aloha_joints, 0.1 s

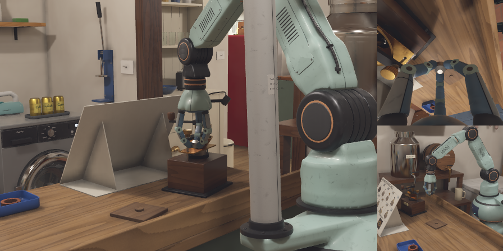R joints -6 22 103 -1 49 -131, 483 53 171, 1 0 -100, -74 67 -1, 17, tips 0 -16 146, 14 8 146, -15 8 146. Torso joints 312. Base. Camera -766 710 457, 88 -45 -17, -46 -89 -1
[-0.110, 0.390, 1.793, -0.017, 0.863, -2.280, 0.12, 0.000, -0.016, 0.146, 0.014, 0.008, 0.146, -0.015, 0.008, 0.146, 0.312, 0.000, 0.000, 0.000]

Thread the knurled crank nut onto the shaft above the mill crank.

[-0.097, 0.350, 1.710, -0.013, 0.986, -2.394, 0.01, 0.000, -0.006, 0.141, 0.002, 0.000, 0.139, -0.004, 0.002, 0.140, 0.312, 0.000, 0.000, 0.000]
